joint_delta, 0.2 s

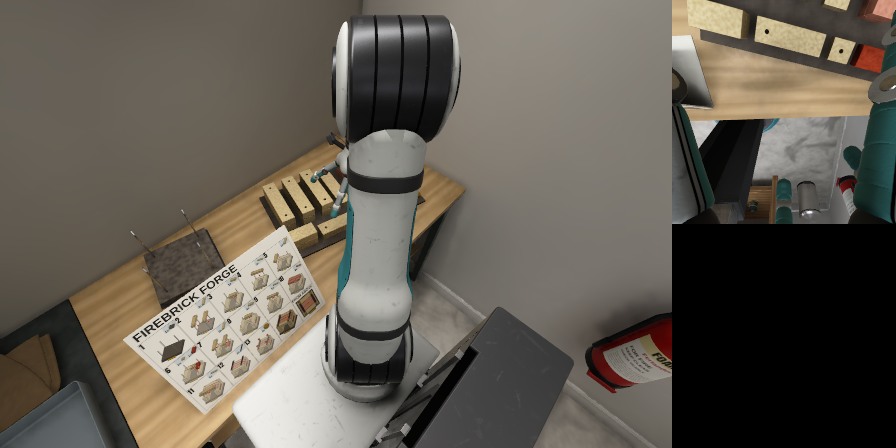R joints 45 14 116 0 51 101, 379 -325 280, -1 0 -100, -83 -55 1, 158, tips 0 -119 127, 113 -37 129, 44 60 147, -44 60 147, -113 -37 129. Torso joints 781. Base. Camera -6 133 900, 43 -43 -79, -70 -71 0

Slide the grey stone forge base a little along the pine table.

R437524471505502408500t500500500i500500500m500500500r500500500l500500500
